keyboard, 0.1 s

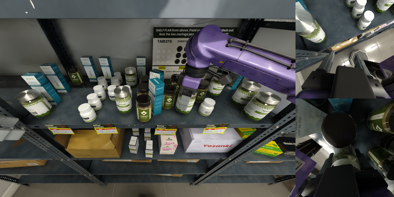R 155 271 305, 0 100 0, 50 0 87, 65. L -396 252 166, 30 85 44, 83 0 -56, 65. Base. Head 0 40. Camera 1553, 0 64 77, 100 0 0

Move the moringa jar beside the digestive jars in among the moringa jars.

R> d2 s2 x6
